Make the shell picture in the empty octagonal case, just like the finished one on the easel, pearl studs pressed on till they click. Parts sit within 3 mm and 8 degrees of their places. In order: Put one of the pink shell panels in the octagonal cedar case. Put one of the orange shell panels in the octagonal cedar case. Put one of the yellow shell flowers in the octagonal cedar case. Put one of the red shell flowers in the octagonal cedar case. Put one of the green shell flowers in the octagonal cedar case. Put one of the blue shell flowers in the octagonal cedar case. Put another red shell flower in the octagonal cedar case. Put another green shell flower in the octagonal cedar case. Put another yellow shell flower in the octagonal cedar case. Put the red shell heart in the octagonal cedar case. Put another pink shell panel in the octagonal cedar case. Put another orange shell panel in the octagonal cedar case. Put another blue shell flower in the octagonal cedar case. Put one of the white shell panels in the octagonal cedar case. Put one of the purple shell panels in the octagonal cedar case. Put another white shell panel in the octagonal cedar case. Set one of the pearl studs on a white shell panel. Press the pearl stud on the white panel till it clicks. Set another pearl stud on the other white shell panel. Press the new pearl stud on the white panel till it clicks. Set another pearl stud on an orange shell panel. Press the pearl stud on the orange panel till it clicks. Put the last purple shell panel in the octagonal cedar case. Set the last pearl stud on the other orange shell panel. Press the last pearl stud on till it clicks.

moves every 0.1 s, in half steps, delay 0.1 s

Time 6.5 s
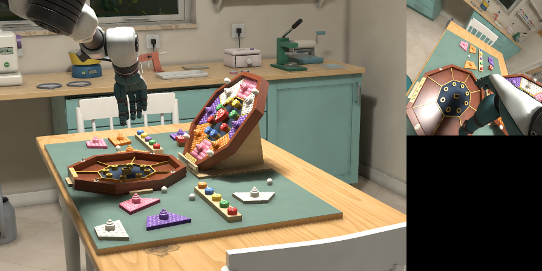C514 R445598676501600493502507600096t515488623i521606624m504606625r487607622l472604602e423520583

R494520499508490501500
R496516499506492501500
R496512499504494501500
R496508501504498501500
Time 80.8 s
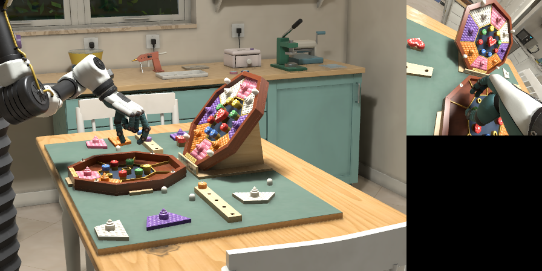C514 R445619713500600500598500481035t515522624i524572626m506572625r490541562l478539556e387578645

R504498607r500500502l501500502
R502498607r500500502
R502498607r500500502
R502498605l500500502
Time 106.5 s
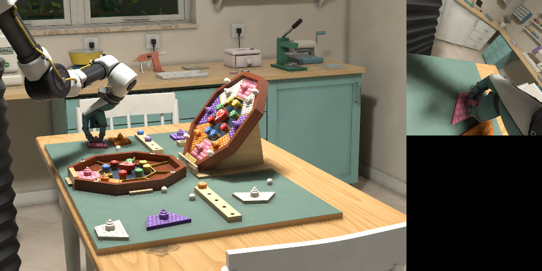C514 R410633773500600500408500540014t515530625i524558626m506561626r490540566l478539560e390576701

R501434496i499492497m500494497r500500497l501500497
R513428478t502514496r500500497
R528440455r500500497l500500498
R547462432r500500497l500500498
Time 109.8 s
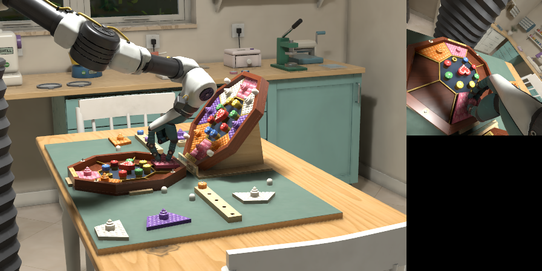C514 R468628693500600500406500534012t515532624i525557626m506561625r490542556l478542551e430547650

R498508502
R498508500
R496508499
R498506500
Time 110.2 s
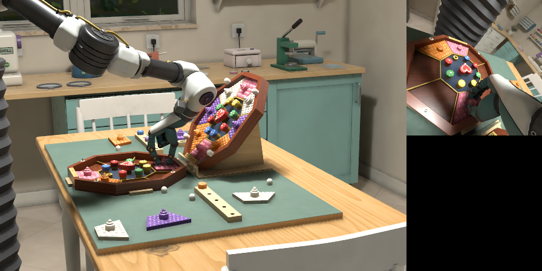C514 R468630693500600500406500534012t515532624i524557626m506561625r490543556l478542551e429549653

hold
hold
R496496501
hold
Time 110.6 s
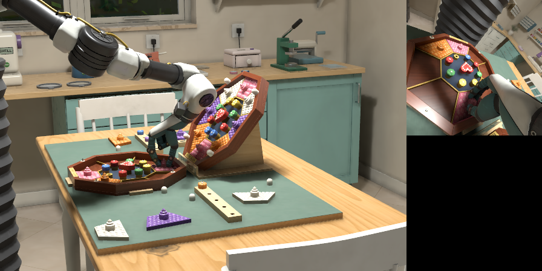C514 R468631693500600500406500534012t515532624i524557626m506561625r490543556l478542551e429550653

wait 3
R498496500
Rt501507498i499496499m500497499
Rt500499500i500499500m500499500
R496494501t500498500i500502500m500502500
Rt500496500i500504500m500504500
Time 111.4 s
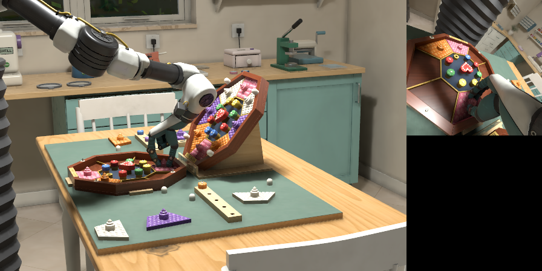C514 R468631693500600500406500534014t515530625i524558626m506561625r490543556l478542551e429550653

R498482500t500491500i500514500m500511500r500499502l500499501
R498460500t500491500i500514499m500511500r501497503l501497503
R495444509500506498500t500495500i500510500m500506500r500498506l500499504
R484440530500518500500i500503500r500499504l501498504
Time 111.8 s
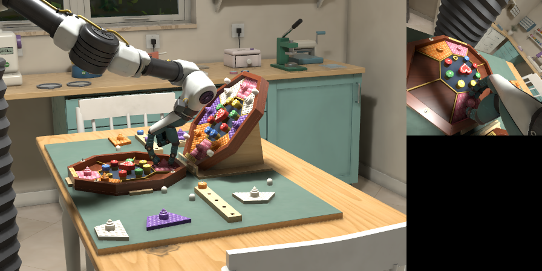C514 R468628693500600500406500534032t515523625i524569626m506571625r490542557l478541552e430547651

R473450553500532500500r500500503l501499506
R464470572500544500500r500500502
R459486583500550500500r500500502
R458494589502554500500r500500502
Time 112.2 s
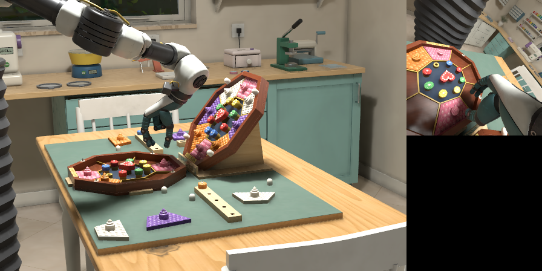C514 R462619705500600499417501556035t515522625i524572626m506572625r490540563l479539559e434536643

R458496589502554500500r500500502
R458498589502554500500r500500502
R458498587500554500500r500500502
R460498589500554500500
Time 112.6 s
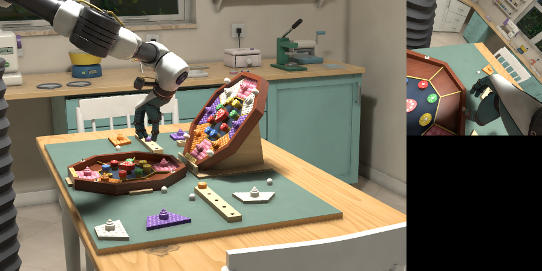C514 R454618722500600499443500582035t515522625i524572626m506572625r490540565l479539559e431541642

R460498589502554498500
R458498591502554498500
R458498589500554498500
R460498589500554498500
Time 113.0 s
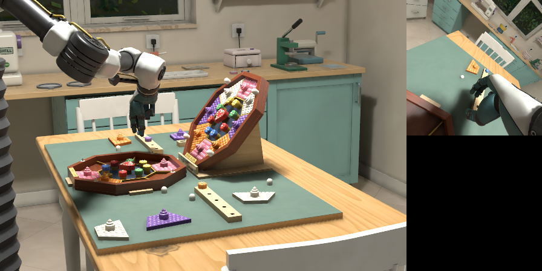C514 R446618740499600500478500597035t515522625i524572626m506572625r490540566l479539559e418561648

R460498589500554498500
R458498589500554500500
R458498589500554500500
R458498589500554498500
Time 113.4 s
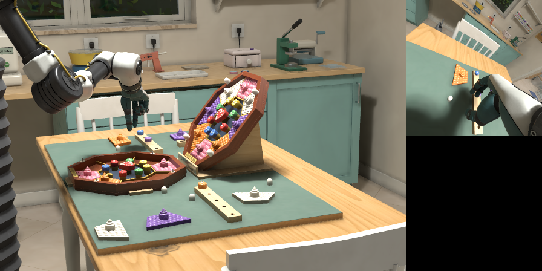C514 R438618758499600500515500599035t515522625i524572626m506572625r490540566l479539559e397579667

R458506587498554498500
R458518585498554500500
R464530572498544500500
R476540547498528498500
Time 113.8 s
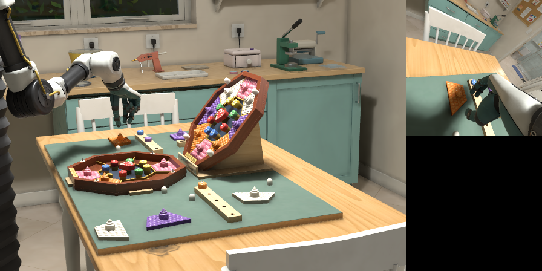C514 R430621776499600500551500586035t515522625i524572626m506572625r490540566l479539559e377583689

R487536522500514498500
R493520507
hold
hold
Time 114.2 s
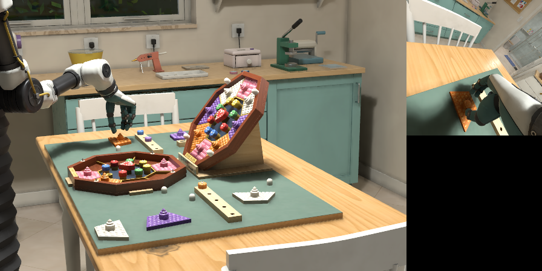C514 R428627781500600500559500581035t515522625i524572626m506572625r490540566l479539559e373583692

R498514500t500505500i500494500m500495500
R498530500
R498532498498500500500t500505500i500493500m500495500
R498520498t500505500i500493500m500495500
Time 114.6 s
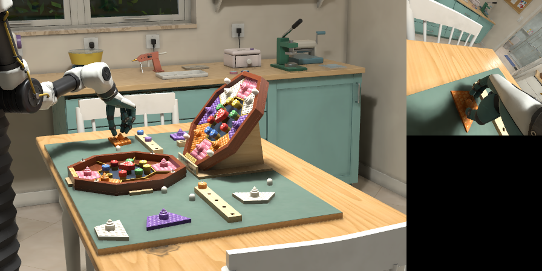C514 R428631781500600500559500581026t515526625i524567626m506568625r490540566l479539559e373583692

R498508500t500505500i500493500m500495500
Rt500505500i500493500m500495500
Rt500504500i500493499m500495500
Rt500500499i500498499m500495500
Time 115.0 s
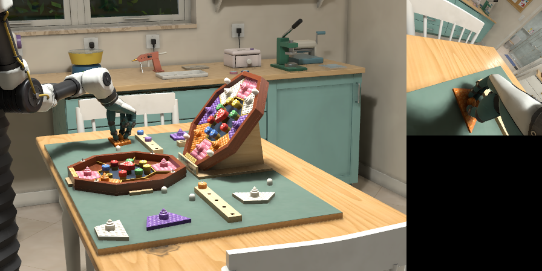C514 R428633781500600500559500581016t515530625i524560626m506563625r490540566l479539559e373583693

Rt500504499i499497499m500499499
Rt501510497i499496498m500498498r500500498l500501499
Rt502515496i499494498m500497497r500500497l501500497
R498492500t501511497i499495498m500496498
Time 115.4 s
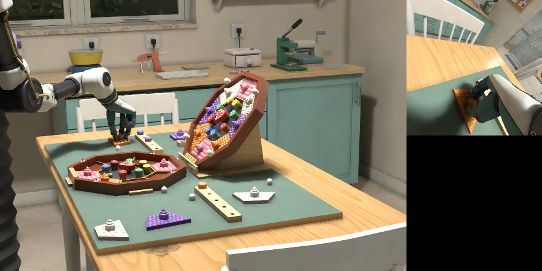C514 R428633781500600500559500581014t515531624i524558625m506561625r490540565l479539559e373583693

R498464500r500500497l501500497
R499436496r500500497l500500497
R497428477500496500500
R492440453500494500500r500500497l500500498
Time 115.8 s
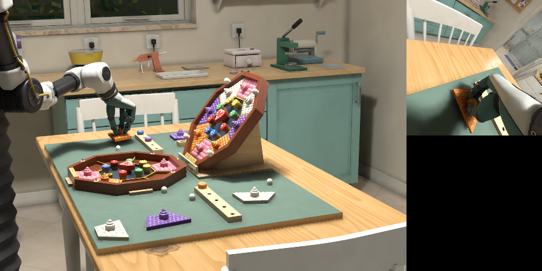C514 R428625780500600500559500581013t515532624i524558625m506562625r490540561l479539555e374583691

R490462424t502510497i499494498l500501498
R489480404500504500500t502512497m499494498r500501497
R488492393500514500500t502513496i498493498l500501498
R486494391500522500500
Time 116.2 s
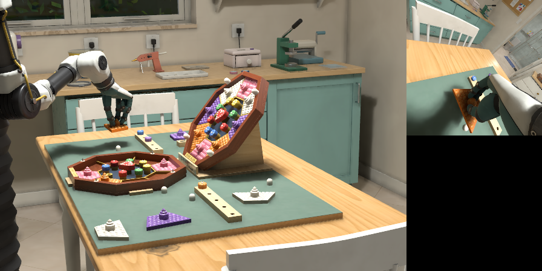C514 R427619767500600500558500582013t515532624i525558625m506562625r490540559l479540553e374585679

R486496395500530500500r499501498l500501499
R487498399498534500500l500501499
R488500406498536500500
R490498410498538500500r500502499
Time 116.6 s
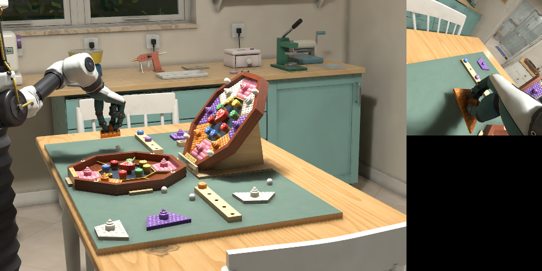C514 R424618745500600500573500569012t515532624i524558626m506561625r490542556l478541551e370585659

R490498410500538500500
R490498412500538500500
R490500410498536500500
R490498408498536500500
